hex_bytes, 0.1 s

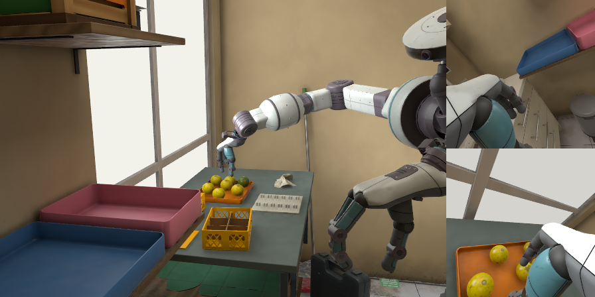R 5 449 1777, -1 100 3, -52 -3 86, 32, tips 21 21 153, 22 94 155, 9 54 93. L 221 301 613, -20 98 -4, 96 21 18, 59, tips 21 -18 154, 34 -97 155, 9 -98 155. Base. Camera 574, 0 19 98, 100 2 0

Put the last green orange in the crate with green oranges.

6FC88C80D800800800BAC8008008008008008008008008008008008008008008007F5800800800800800800800800800800800800
